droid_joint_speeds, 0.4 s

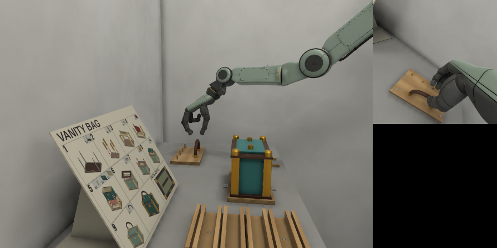R joints 20 41 48 15 -54 -25, 799 -193 118, 0 1 -100, 100 0 0, 30, tips 20 32 148, 31 81 149, 8 81 149, -14 48 79. Torso joints 784. Base. Camera 616 1001 373, 18 -97 -18, -98 -19 -1

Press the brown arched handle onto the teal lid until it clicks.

[0.00, 0.03, -0.06, -0.01, 0.03, 0.02, 0.72, 0.000, -0.005, 0.000, 0.000, 0.002, 0.000, 0.000, 0.003, 0.000, 0.000, 0.000, 0.000, 0.000, 0.000, 0.000, 0.000]
